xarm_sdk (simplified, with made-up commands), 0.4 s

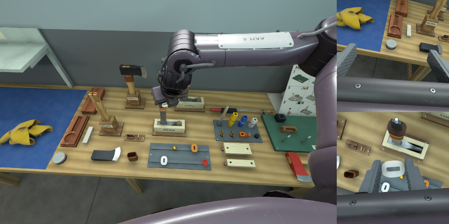R 520 -95 308, 40 6 -91, 14 -99 -1, 35. L 265 542 305, 88 -24 -42, -22 -97 10, 110. Base. Head -13 52. Camera 127 -15 760, 60 -14 -79, -22 -97 0
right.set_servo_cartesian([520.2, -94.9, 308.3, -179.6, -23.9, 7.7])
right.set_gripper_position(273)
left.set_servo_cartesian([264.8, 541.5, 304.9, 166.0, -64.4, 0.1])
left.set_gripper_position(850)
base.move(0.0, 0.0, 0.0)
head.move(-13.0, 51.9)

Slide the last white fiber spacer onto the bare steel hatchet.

right.set_servo_cartesian([569.9, -95.0, 333.4, -179.8, -23.6, -9.3])
right.set_gripper_position(235)
left.set_servo_cartesian([264.7, 541.8, 304.5, 166.2, -64.5, 0.0])
base.move(-0.2, 0.0, 0.0)
